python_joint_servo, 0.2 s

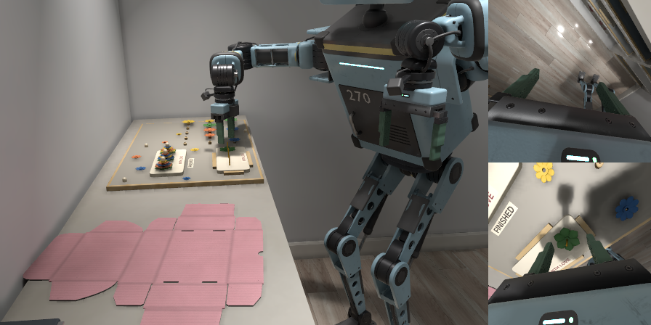R joints 113 64 -91 115 -94 86 -70, 452 -316 72, -1 0 -100, -86 -52 0, 63. L joints 0 121 29 109 115 -79 32, 450 395 214, 0 0 -100, 0 -100 0, 110. Torso joints 389. Base. Camera 1199 936 491, -52 -79 -33, -83 55 -2
right.servo_j([1.972, 1.119, -1.587, 2.015, -1.642, 1.500, -1.216])
right.gripper.move(0.063)
left.servo_j([0.002, 2.111, 0.502, 1.903, 2.005, -1.375, 0.551])
left.gripper.move(0.110)
torso.move(0.389)
base.move(0.000, 0.000, 0.000)

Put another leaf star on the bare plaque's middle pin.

right.servo_j([1.986, 1.227, -1.562, 2.035, -1.616, 1.526, -1.306])
